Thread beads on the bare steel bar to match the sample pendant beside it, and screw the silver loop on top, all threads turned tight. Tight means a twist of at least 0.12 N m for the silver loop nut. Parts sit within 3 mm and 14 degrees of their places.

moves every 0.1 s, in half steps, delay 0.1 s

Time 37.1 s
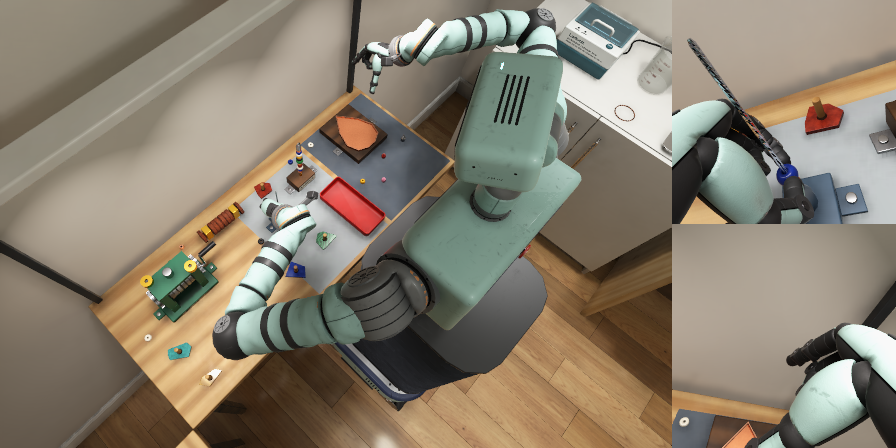C566 R521712444463591482456500590060t513489603i513588604m505536562e618684454 L468772380515593534592500460006t515476590i515450592m505463559e457720287

Lt500503500i500497500
Lt499506500i499492500m500500501
Li499492499m500500502
Lt499502500m500500503
hold
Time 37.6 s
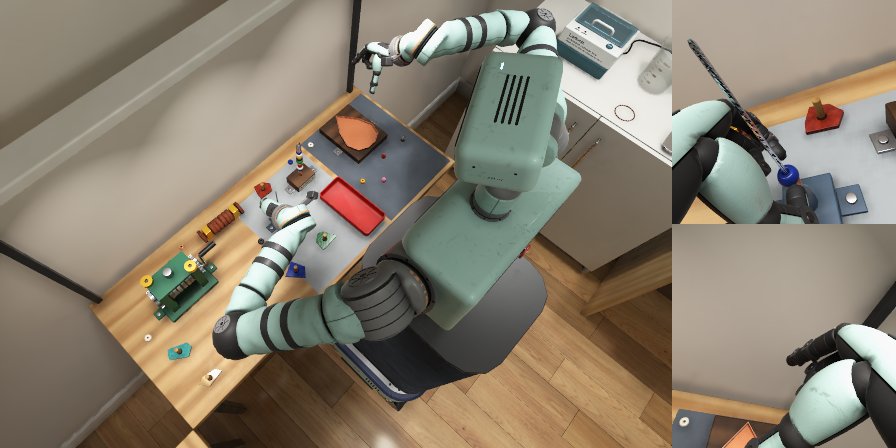C566 R521712444463591482456500590060t513489603i513588604m505536562e618684454 L468772380515593534592500460017t514482590i514441591m505464561e457720287

hold
hold
R494514498 L495482484
R484534497 L488468467t500498500i500502500
R472556496500502500500 L473474440500496500500i500501500e486458445
R464574497500504500500 L462486419500492500500i500501500
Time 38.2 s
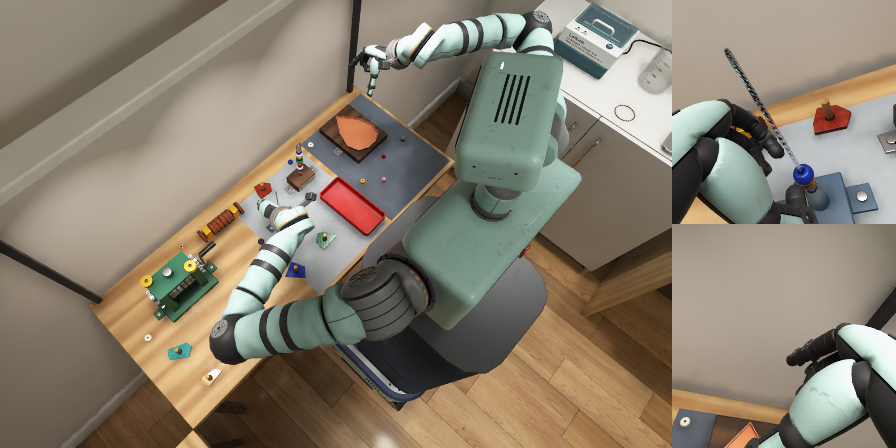C566 R519717444463591482457500590060t513489603i513588604m505536562e614690454 L466768375514593534592500461015t514480590i514441591m505463562e455714279

R460582497 L455498407500492500500i500501500
R460584497500502502500 L455504403500492500500
R462586497500504502500 L463506401500490500500i500501500
R462586497 L471506400500490500500e517438429
R460586499502504500500 L480506397500490500500e519434436
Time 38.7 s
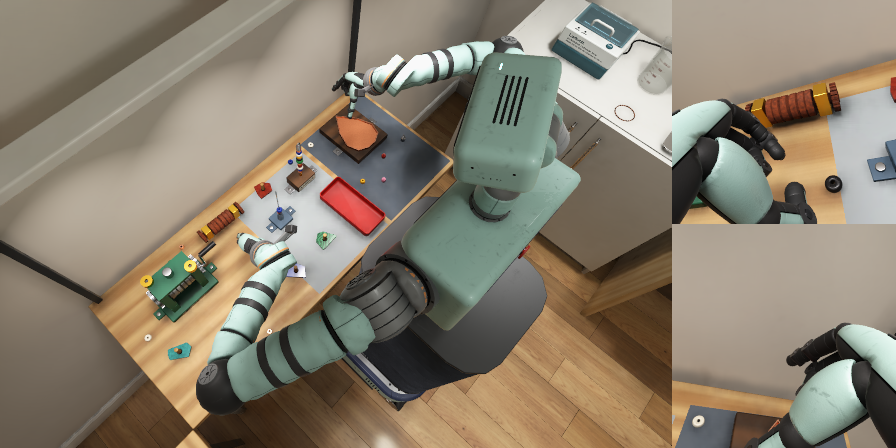C566 R507741443463591483459501591060t513489603i513588604m505536562e604707451 L455769349512593536595500469013t514479590i514443591m505463562e458699256

R460586499 L492506394500490500500
R460586499500504502500 L506506395500490500500
R462584499t500503501i500497501 L520506396498490500500
R464584499t500508501i500492499e460538473 L532506397498490500500
R468578498500502500500t500510498i500488493e460530473 L539506401500490500500
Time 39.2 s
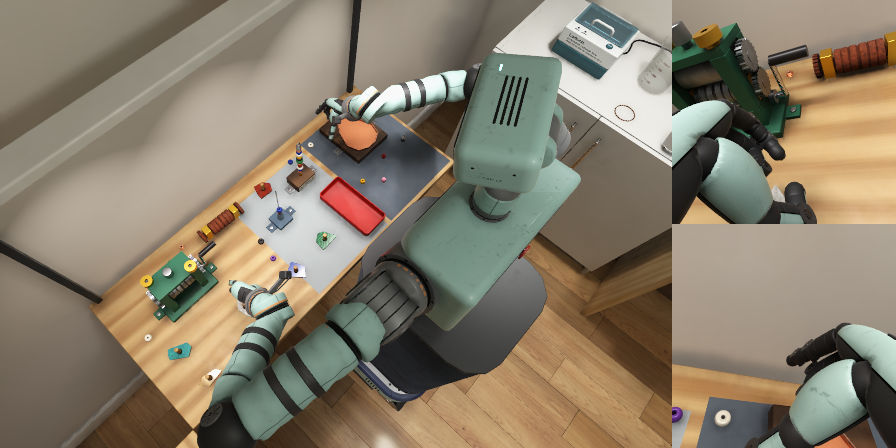C566 R496765443462591484461501592058t513491604i513586605m505536562e594721443 L455771320508593536598500478013t514479590i514443591m505463562e466682242

R478562500t500512492i500488489e470526476 L541508405500490500500
R488544499502502502500t500511488i500490488e483520481 L539512411500492500500
R496524498t500510488i501490492 L528524442
Rt501511493i501490497 L516534475498498500500e515532483
Rt500507498i500500499 L508524493498498500500e513534487
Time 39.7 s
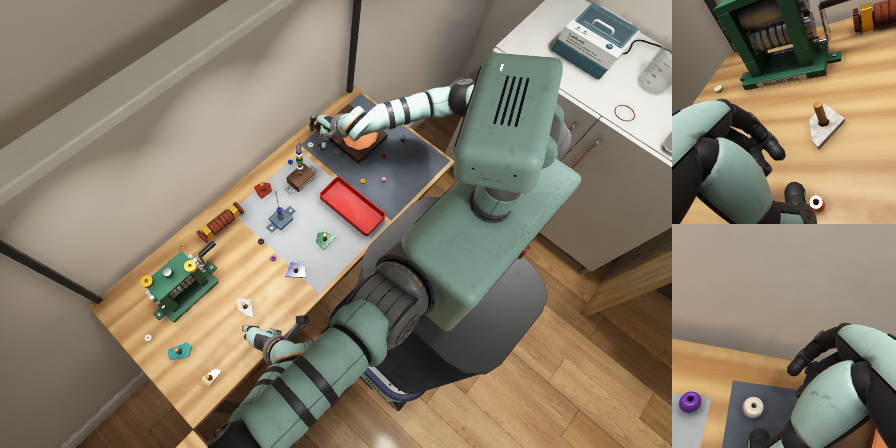C566 R491779443462591485463500593029t513509592i513566592m505536562e589725439 L464776299506593537599500484013t514479590i514443591m505463562e472679237

Rt500507498i501494498m500500499
Rt500501499i500497500m500501500
Rt500502499i500497500
Rt500501500
Ri500497499
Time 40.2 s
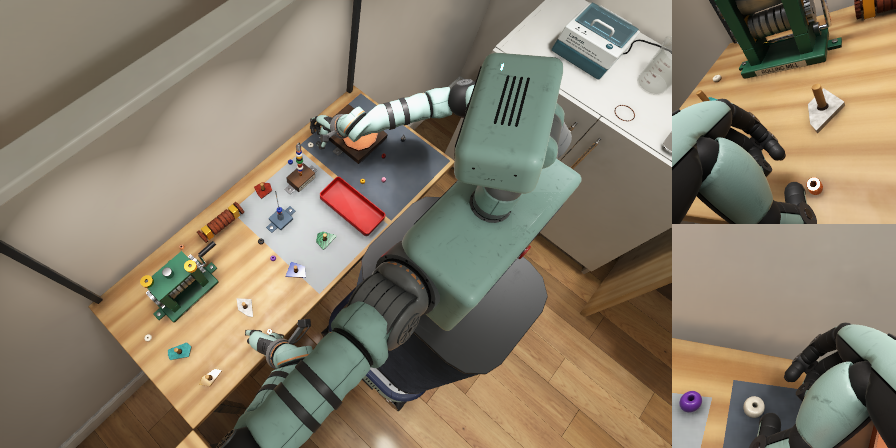C566 R491779443462591485463500593019t513517590i514561591m505537562e589725439 L465779299506593536599500485013t514479590i514443591m505463562e472681236

Rt501509498i502489496m500500498
R502496502t500501500i500501500m500499500 L502496502
hold
Ri499506502m500500501
hold
R504498500
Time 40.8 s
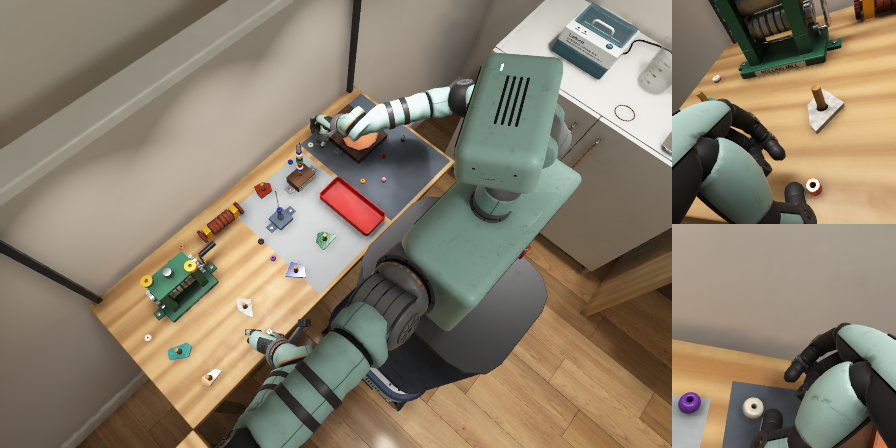C566 R491779443462591485463500593017t513518590i514560591m505537562e589725439 L465779299506593536599500485013t514479590i514443591m505463562e472681236

R500504498
R496518496
R492526497498500500500
R490526497
R492522497
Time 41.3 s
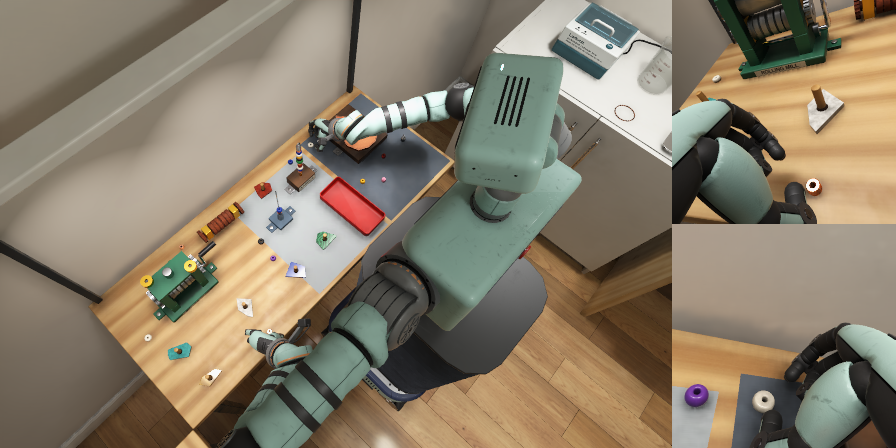C566 R489784442462591484463501593018t513518590i514560591m505537562e587727437 L465779299506593536599500485013t514479590i514443591m505463562e472681236

R496518496 L504496500
R498510496
hold
R502498500
Rt501503500i500498500
Rt501505500i500495500
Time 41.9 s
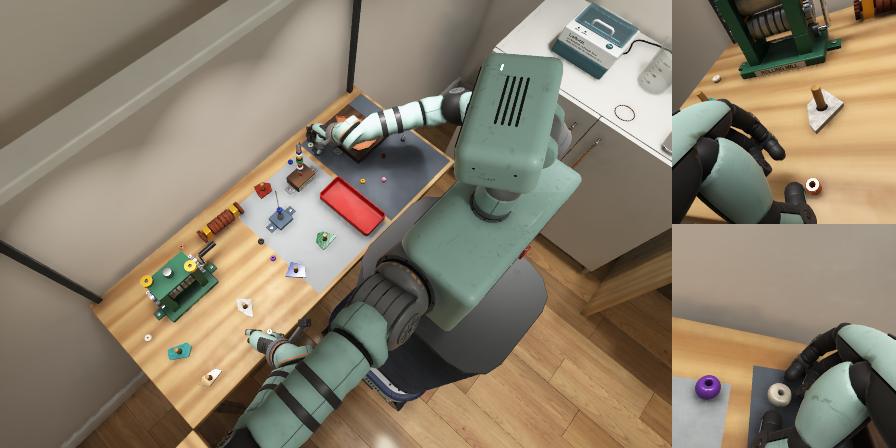C566 R488787442462591484463501593017t514519590i514560591m505537562e585728435 L465778299506593536599500485013t514479590i514443591m505463562e472680236

hold
Ri500495500
Rt500502500i500495500
Ri500495500
Rt500502500i500495500
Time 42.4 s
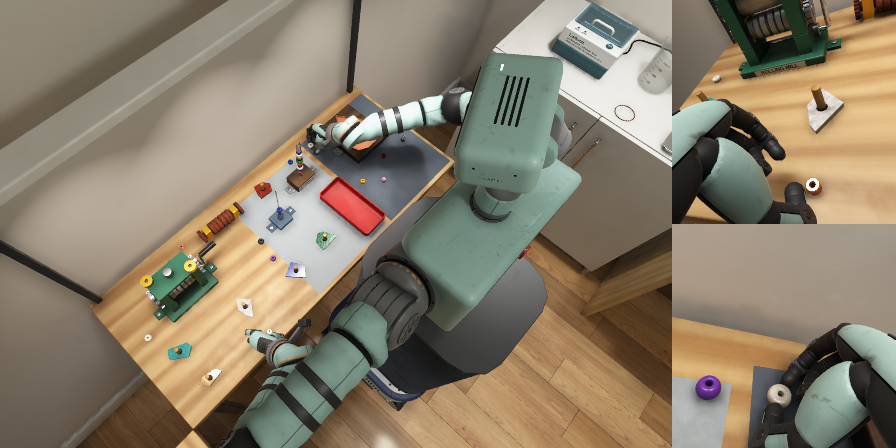C566 R488787442462591484463501593008t514524590i515552592m505537562e585728435 L465778299506593536599500485013t514479590i514443591m505463562e472680236

Rt500503500i500495500
Rt500501500i500499500
Rt500500499i500499499m500500499
Rm500500498
Rt500502499i500498499
Rm500500498
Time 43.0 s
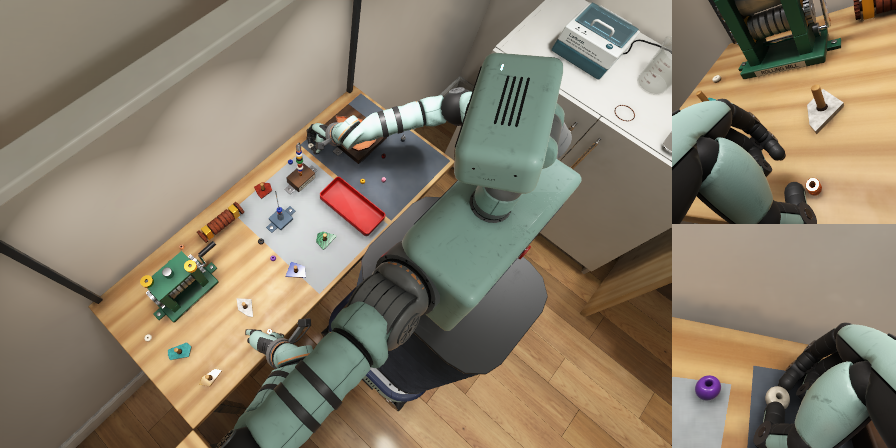C566 R488787442462591484463501593006t514525590i515550592m505537560e585728435 L465778299506593536599500485013t514479590i514443591m505463562e472680236

hold
hold
R502476500m500500499
R502450498e503482518
R500424494500496500500e504472526
R497406484500494500500e502468526
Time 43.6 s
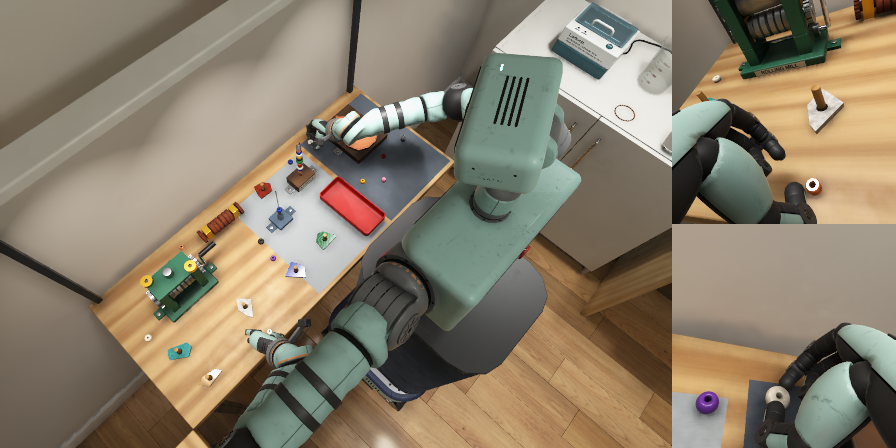C566 R487777441462591484462500592006t514525590i515551592m505537559e586725438 L465778299506593536599500485013t514479590i514443591m505463562e472680236

R494398472500490500500e496464524
R491402461500484500500e490464521
R488404453500482500500e483464517
R488406451500480500500e479462514
R488406451500480500500e475460512
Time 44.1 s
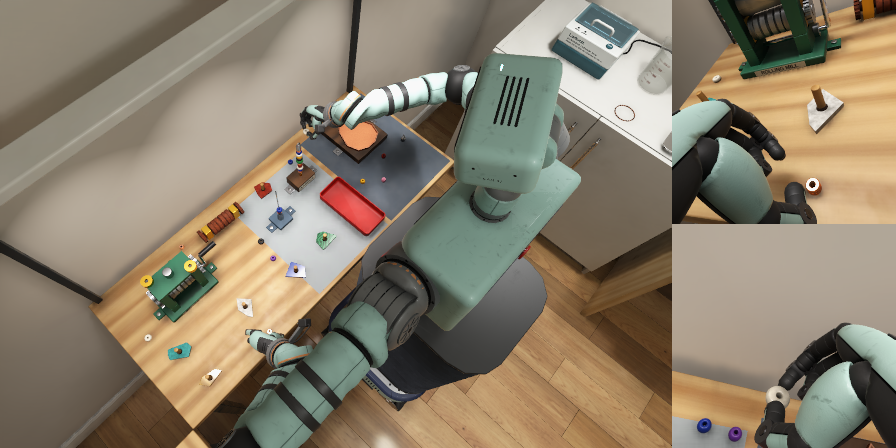C566 R484751430465591479449500586006t514525590i515551592m506537559e583715444 L465778299506593536599500485013t514479590i514443591m505463562e472680236

R488406449500480500500e469458510
R486410443500480500500e464460507
R483418437498478500500e460462501
R480444423498476500500e455474491
R477472411500476500500
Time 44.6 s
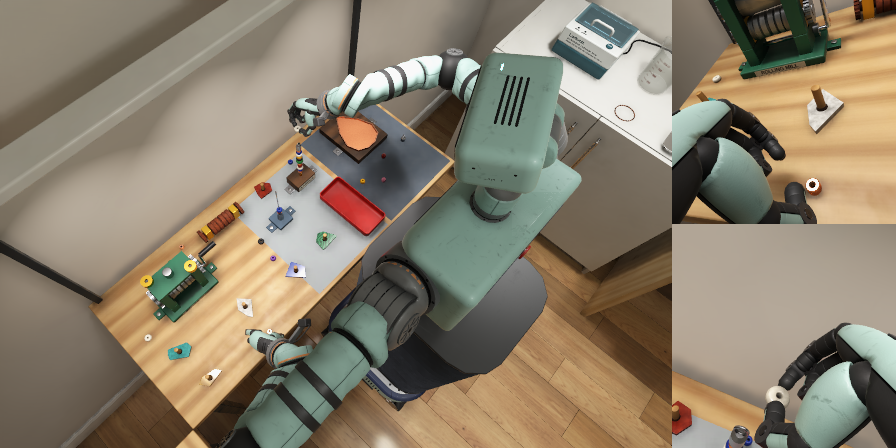C566 R480730412470591472433500574006t514525590i515551592m506537559e573705444 L465778299506593536599500485013t514479590i514443591m505463562e472680236

R477506407500476500500
R477530407500478500500
R478542413498482500500
R478544421498484502500 L502496500
R482540443500490502500
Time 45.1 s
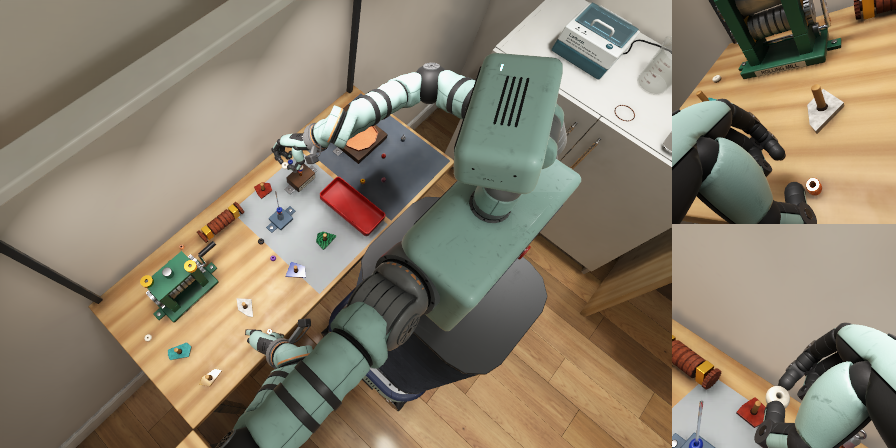C566 R473738388476591467420500560006t514525590i515551592m506537559e561711434 L465778299506593536599500485013t514479590i514443591m505463562e472680236

R485530465
R493516482
hold
hold
hold
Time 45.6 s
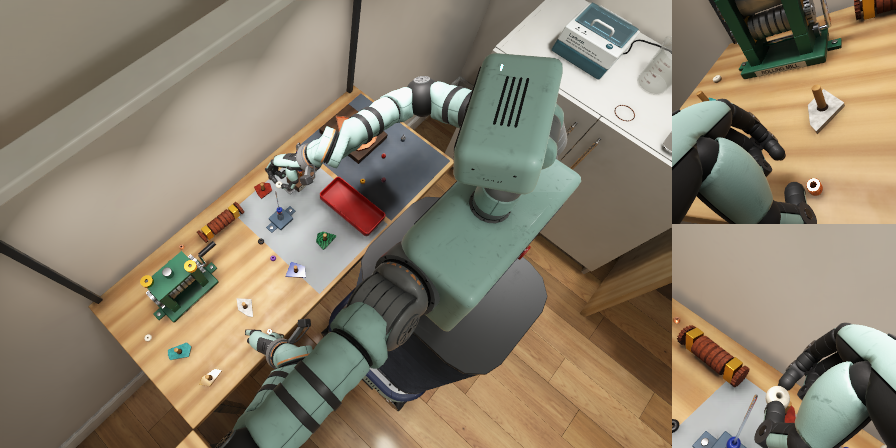C566 R470742383476591467419500558006t514525590i515551592m506537559e558713430 L465778299506593536599500485013t514479590i514443591m505463562e472680236

hold
R495496492
R491496485
R493498484
R495500490
R500502496
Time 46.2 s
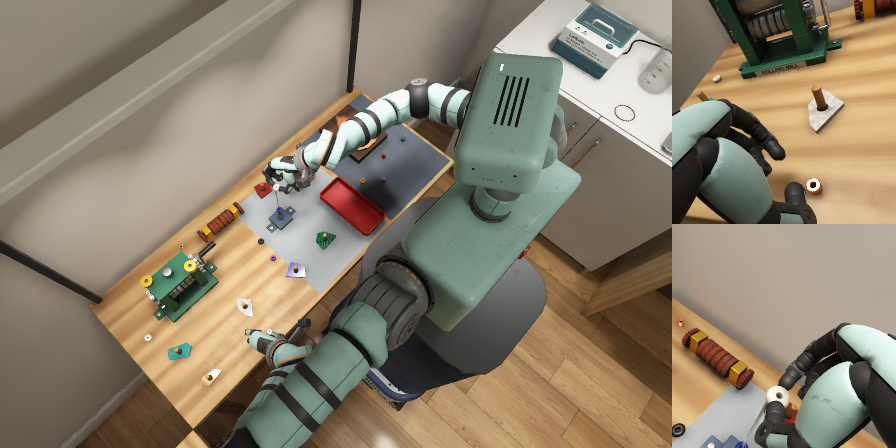C566 R468743380476591467419500558006t514525590i515551592m506537559e556714428 L465778299506593536599500485013t514479590i514443591m505463562e472680236

R502504500
R504506500
R504510500
R502518500
R502526500
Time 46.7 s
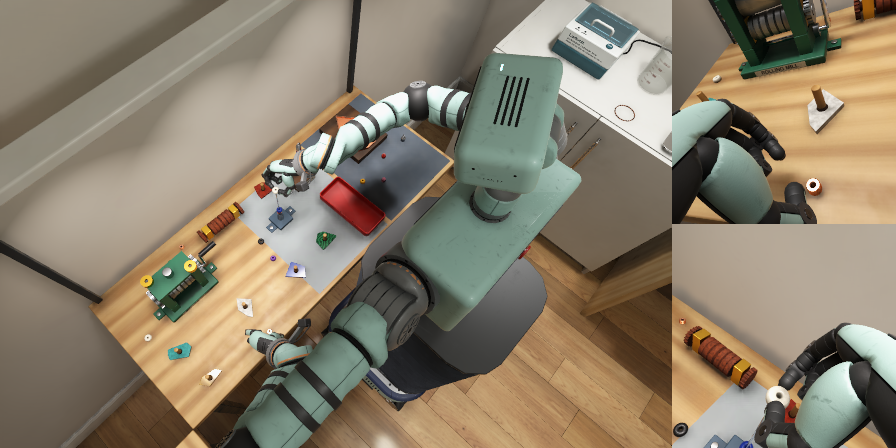C566 R468745380476591467419500558006t514525590i515551592m506537559e556715427 L465778299506593536599500485013t514479590i514443591m505463562e472680236

R504538500e506514498
R504548500
R502560502
R502566502
R504554500
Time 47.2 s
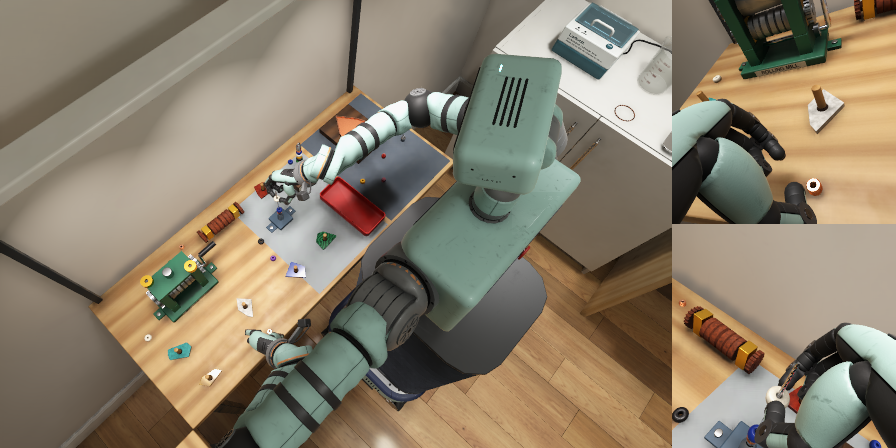C566 R468759380476591467419500558006t514525590i515551592m506537559e559722424 L465778299506593536599500485013t514479590i514443591m505463562e472680236

R504536500
R504524500
R502514500
R502506500
R502502500t501500500
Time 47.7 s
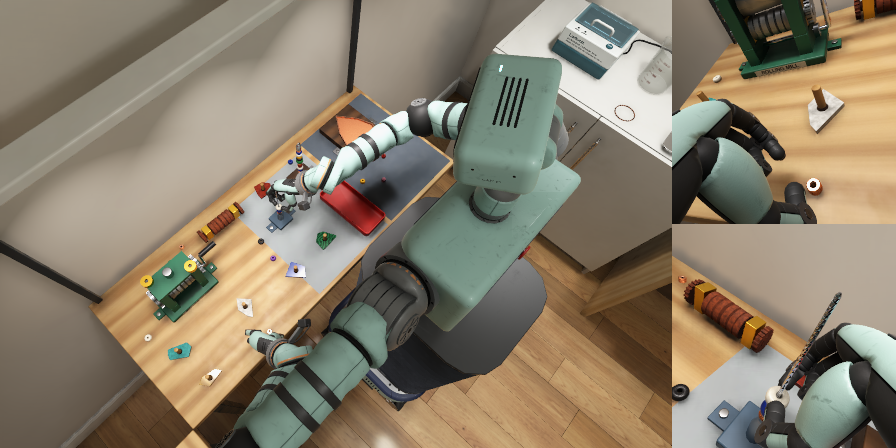C566 R468768380476591467419500558006t514525590i515551592m506537559e560725423 L465778299506593536599500485013t514479590i514443591m505463562e472680236

Rt501500500i500499500
Rt500499500i500501500
Rt499499500i500502500
Rt499498500i500503500
Rt499496500i499506500m500500501
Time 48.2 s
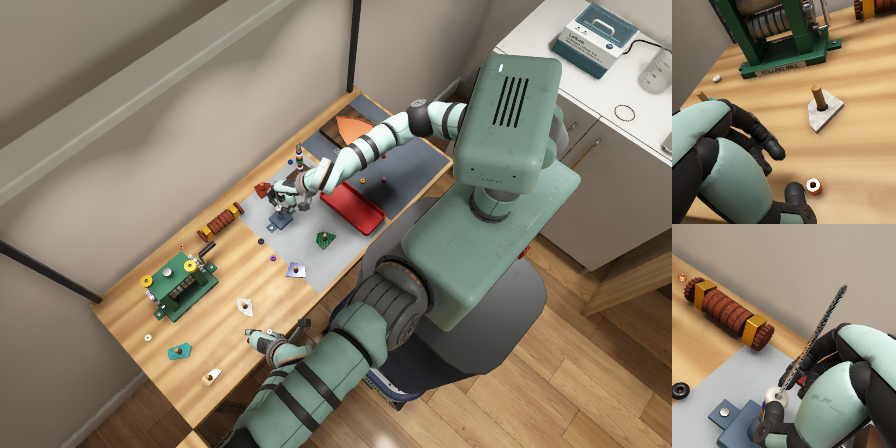C566 R468769380476591467419500558008t514524590i515552592m506537559e560725422 L465778299506593536599500485013t514479590i514443591m505463562e472680236

Rt500493501i499508500m500500502
Rt500495500m500500503
hold
hold
hold
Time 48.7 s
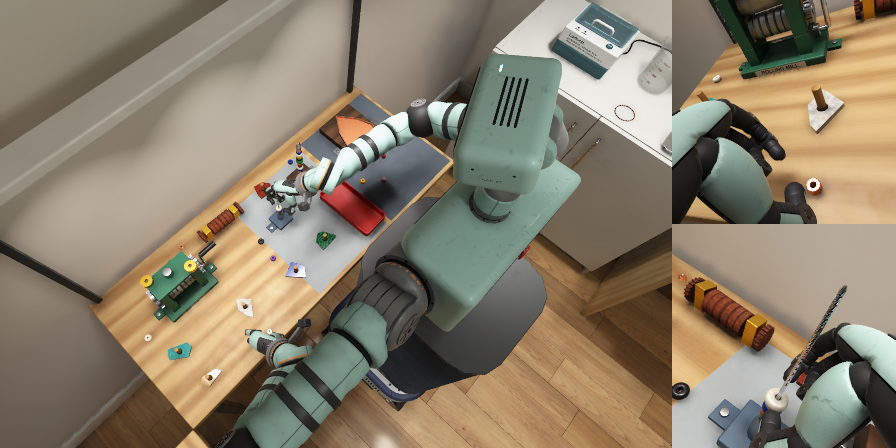C566 R468769380476591467419500558018t514518590i514560592m505537562e560725422 L465778299506593536599500485013t514479590i514443591m505463562e472680236

hold
R515480511e507488518
R530466522500502500500t500502500i500498500
R558474526500514500500i500498499
R586490524500524500500t500502500i500499500
R602500521500530498500i500498500e573540513
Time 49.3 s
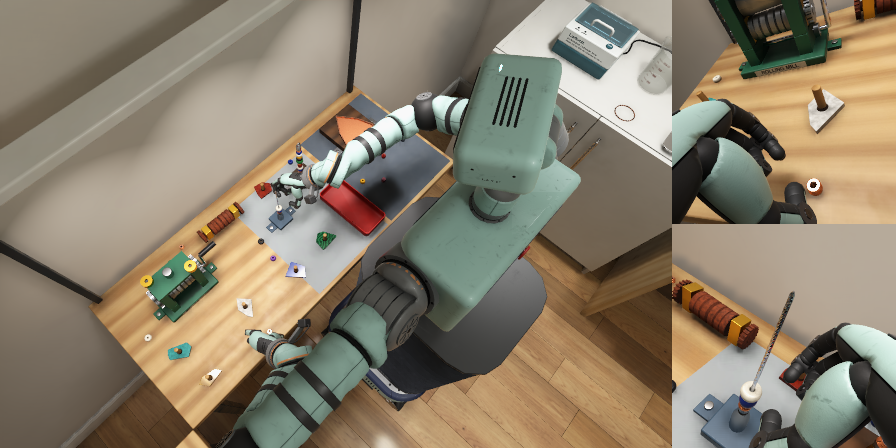C566 R477764384474591469423500564016t514519590i514559591m505537562e569727428 L465778299506593536599499485013t514479590i514443591m505463562e472680236

R608508520500534498500i500500501e577542504
R608510522502534498500i500501500e582544496
R608510526502534498500i500501500e587544489
R605510534500536498500e589538487
R601512543500536498500e591528487
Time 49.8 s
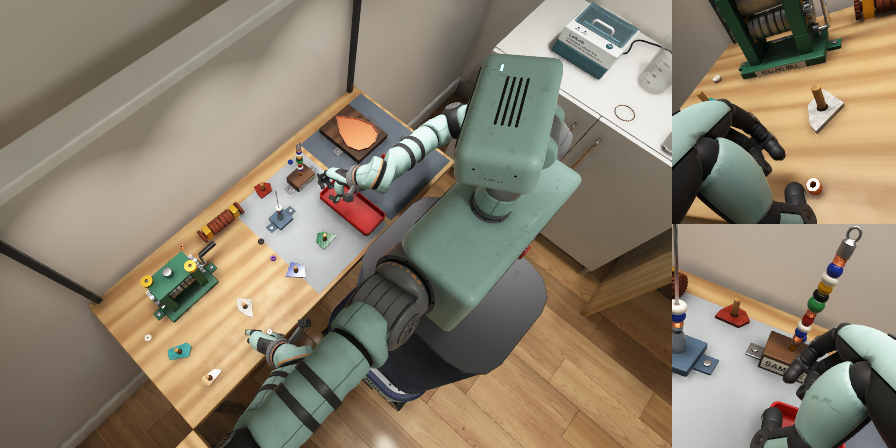C566 R506767392466592478447500585015t514520590i514559592m505537562e593738428 L465778299506593537599500485013t514479590i514443591m505463562e472680236

R596512551502536496500e591518489
R591512561502536496500e595516479
R583512570502538498500e596516471
R578512576502538498500e592512467
R572512583502536498500e582500474
